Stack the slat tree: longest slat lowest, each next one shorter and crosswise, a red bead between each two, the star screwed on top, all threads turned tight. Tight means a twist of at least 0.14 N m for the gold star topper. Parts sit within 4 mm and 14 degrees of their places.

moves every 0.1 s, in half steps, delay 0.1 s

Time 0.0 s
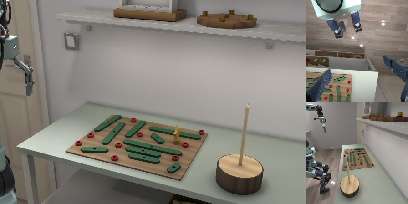C522 R382603512500600500400500506138e407541428

hold
B501499499
B504495495
B507489490
B510483485
B513479481
B517475477
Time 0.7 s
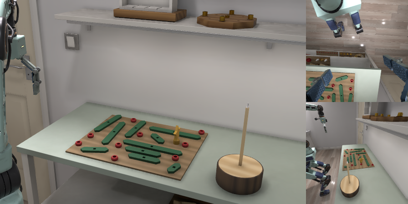C522 R389603515500600500400500509138e412541430

B519471473
B520468471
B522466469
B523464467
B523463466
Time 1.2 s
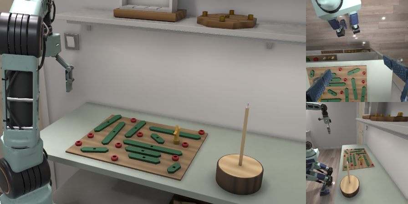C522 R418603525500600500402500520138e434541439

B523463466
B523464467
B522466468
B520468471
B518471474
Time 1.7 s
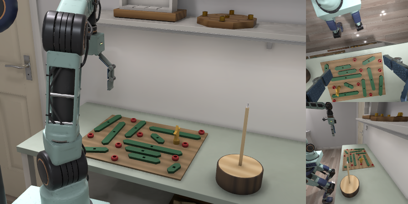C522 R452603532500600500405500532138e455541445

B515476478
B513480481
B510485486
B507490490
B503495495
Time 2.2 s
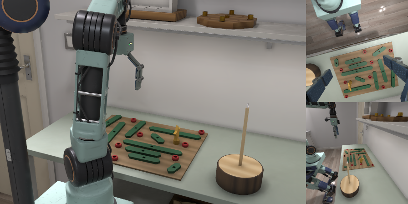C522 R471603534500600500408500539138e467541447

hold
hold
hold
hold
R503510509500500500460
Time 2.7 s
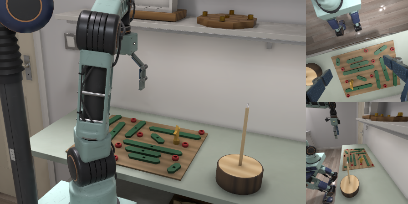C522 R472603534500600500408500540138e467541447

R505522523500502500460
R509542541500510500460
R511556551500518500460
R511556548500526500460
R511548543500532500460
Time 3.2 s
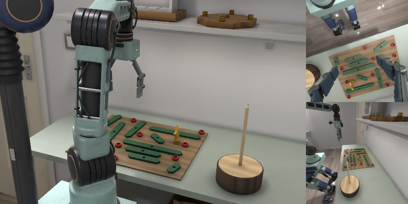C522 R474613543500600499412500548095e461540458

R509544535503536500460
R508540534503536500463
R508538531501536499500
R508540534501536499500
R507542533500538500500
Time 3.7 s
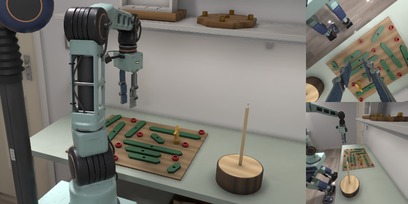C522 R477625552500600499433501575036e455541470

R507540530500536500500
R507540530503534500500
R507540530503536500500
R508540528500536500500
R507542530500536500500
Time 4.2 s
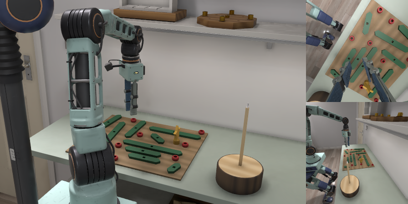C522 R479636561500600500463500593036e451544482

R507542530501536499500e480516542
R508542528501536499500e480518542
R505542528500536500500e484520541
R507544527501536501500e485522539
R507544524503536500500
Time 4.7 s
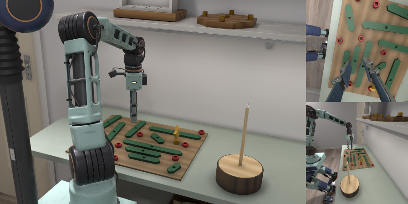C522 R481648569500600499497501600036e446550495

R505544526501536499500
R505546526500536500500
R505552526500534500500
R507564524501530499500
R505572523501526499500
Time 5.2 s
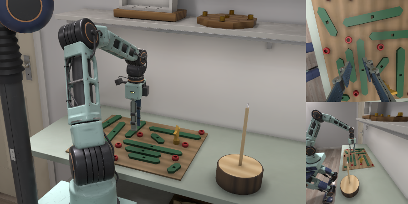C522 R482661576500600499530501595036e443558507

R504560516
R501538507501504501500
R499516501
hold
R500500500501500499500
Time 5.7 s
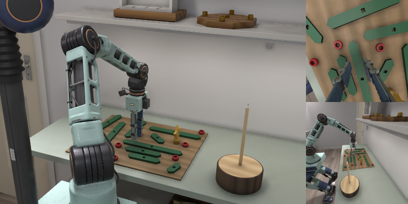C522 R483673579499600500539501592036e443562512

hold
hold
R501512499
R501524499
R501532499
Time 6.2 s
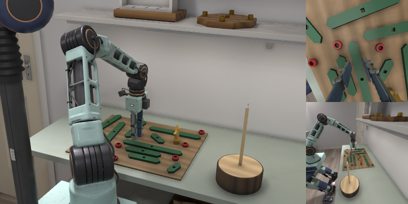C522 R483674578500600500539500592036e443563513

R501530501500502500500
R500522500
R500510500500500500500
R500502500
hold
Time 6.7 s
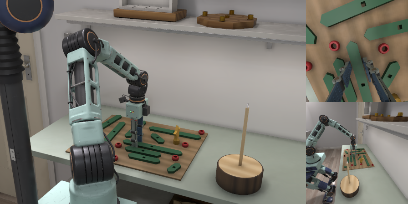C522 R484680578500600500539500592036e443565515

R500500500500500500484
hold
R500500500
hold
hold
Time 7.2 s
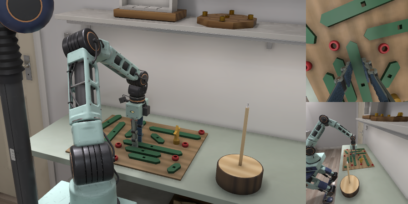C522 R484680578500600500539500592029e443565515

hold
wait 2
R500486500
R501466499
R511438495
R523416492
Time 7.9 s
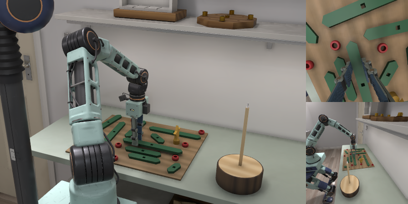C522 R484675578500600500539500592029e443562512

R537406486
R550408480497502500500
R557414475499504501500
R564418474500504500500e520482478
R570422471499504499500
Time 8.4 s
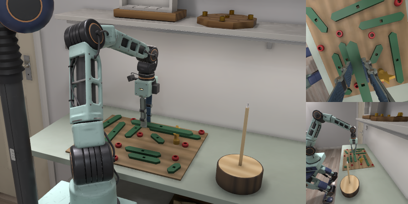C522 R494653574500600500541500591029e448555504

R571424470499504499500
R574430467500504500500
R577432464500504500500
R578432463499504499500
R578436463499504499500
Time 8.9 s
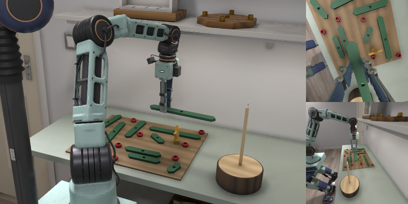C522 R514632565500600501544500590029e456552499

R580438462500504500500
R580440459500504500500
R581442457500504500500
R580444456499504499500
R580446453499504499500
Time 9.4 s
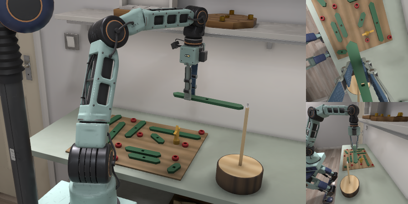C522 R538613552500600500548500588029e470553499

R580450450500504500500
R584454446500504500500
R583460445
R573474446499502499500
R559492454
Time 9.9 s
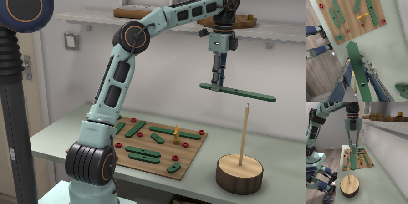C522 R560601538500600500551500586029e487558499

R537508469
R519518485
R507514496
hold
hold
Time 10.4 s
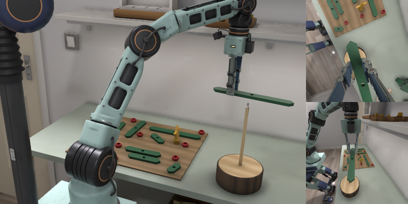C522 R567603532500600500551500586029e490558499

hold
R493500487e484492498
R485500476e472484491
R481500471
R482502473
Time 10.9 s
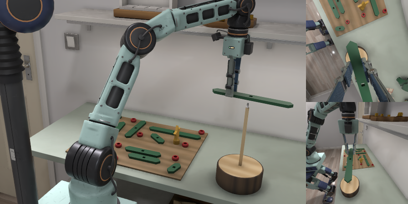C522 R564603527500600500551500586029e485555497

R488508481
R493510490
R499514499
R500518500
R500522500
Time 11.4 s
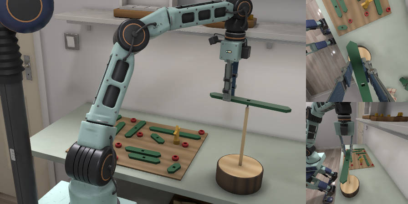C522 R562606525500600500551500586029e482553495

R500524500
R500534500
R500546500
R500566500
R500582500
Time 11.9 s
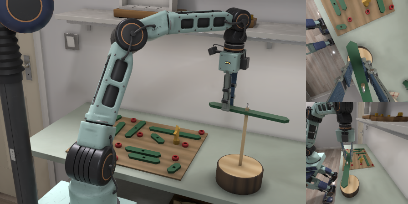C522 R562616525500600500551500586029e480553495

R500590500
R500588500
R500588500
R500588500e502514523
R500590500e505518526
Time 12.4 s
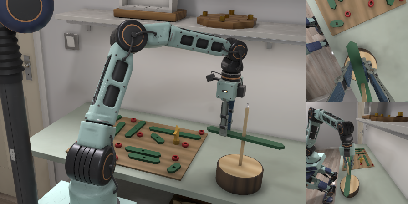C522 R562643525500600499551501586029e480556500

R500588500e510518524
R501580499
R500570500
R500550500
R500528500
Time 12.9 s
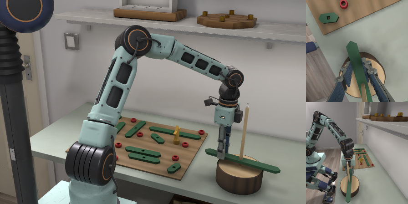C522 R562662525500600499551501586029e483560505

R501512499
hold
hold
R500500500500502500515
hold
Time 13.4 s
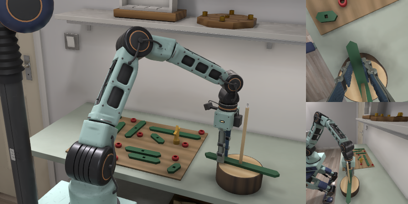C522 R562665525500600500551500586029e484561506

R500500500500500500500
R500500500
hold
hold
R496494501
R491484506
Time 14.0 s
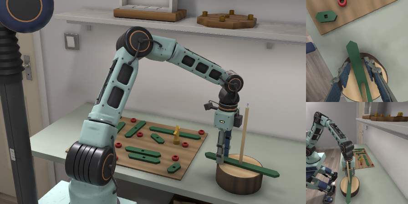C522 R562665525500600500551500586044e484561506

R476474515499500496500
R454468528496498493500
R433474540492494486500
R426486547486492477500
R419500551483492471500e397494508
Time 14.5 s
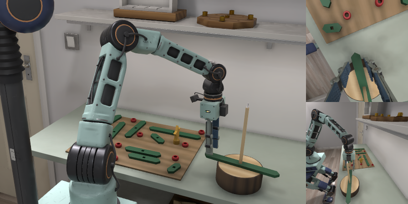C522 R551658532508600496549500587044e473556504

R420510550485490470500e395506515
R423518547485490470496e399516520
R423524547485492470500e399528525
R427534546486492474500e405540531
R437544539489492480500
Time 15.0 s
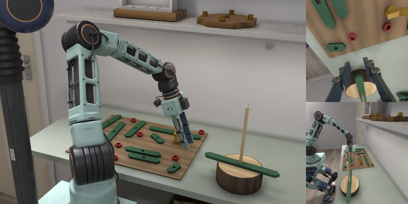C522 R528663547539591483540500591040e439561509

R454546528493496487500
R474538514497498494500
R490524507
R499510501
hold
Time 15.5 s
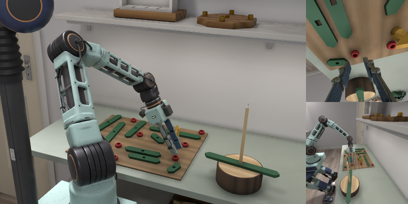C522 R522671551545587481538500592040e432567514

R500500500
hold
R500506500
R499518499
R500530497
R501534499
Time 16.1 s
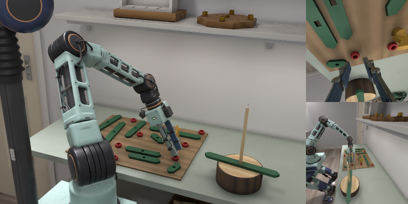C522 R522673551545588481538500592040e432568515

R501528499
R500516500
R497506500
hold
R500500500
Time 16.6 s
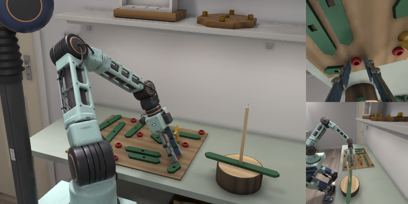C522 R522679550545587481538500592040e432570518

R500500500500500500478
hold
R500500500
hold
hold
